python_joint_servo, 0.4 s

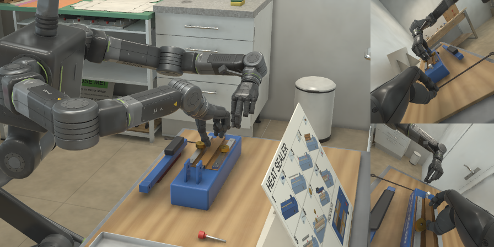R joints 101 46 -92 101 97 -41 -9, 553 -79 106, 10 17 -98, 48 85 19, 37, tips 12 24 124, 24 77 126, 6 76 126, -10 40 66, -21 39 59. L joints 81 26 -57 49 120 -87 -81, 604 120 69, -6 -37 -93, 14 91 -38, 0, tips 13 -42 124, 24 -47 125, 6 -53 125, -10 -42 60, -22 -41 54. Torso joints 173. Base. Camera 735 -1506 753, -16 91 -39, 98 17 -1
right.servo_j([1.764, 0.802, -1.602, 1.757, 1.691, -0.711, -0.156])
right.gripper.move(0.037)
right.move_thumb(0.012, 0.024, 0.124)
right.move_index(0.024, 0.077, 0.126)
right.move_middle(0.006, 0.076, 0.126)
right.move_ring(-0.010, 0.040, 0.066)
right.move_little(-0.021, 0.039, 0.059)
left.servo_j([1.410, 0.459, -1.000, 0.857, 2.093, -1.513, -1.422])
left.gripper.move(0.000)
left.move_thumb(0.013, -0.042, 0.124)
left.move_index(0.024, -0.047, 0.125)
left.move_middle(0.006, -0.053, 0.125)
left.move_ring(-0.010, -0.042, 0.060)
left.move_little(-0.022, -0.041, 0.054)
torso.move(0.173)
base.move(0.000, 0.000, 0.000)

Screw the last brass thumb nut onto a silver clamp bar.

right.servo_j([1.769, 0.876, -1.613, 1.886, 1.630, -0.716, -0.075])
right.gripper.move(0.049)
right.move_thumb(0.013, 0.012, 0.124)
left.servo_j([1.409, 0.459, -1.000, 0.858, 2.093, -1.513, -1.422])
left.move_thumb(0.014, -0.046, 0.123)
left.move_index(0.025, -0.050, 0.125)
left.move_middle(0.006, -0.052, 0.124)
left.move_ring(-0.010, -0.041, 0.059)
left.move_little(-0.021, -0.041, 0.054)
base.move(0.000, 0.000, -0.001)
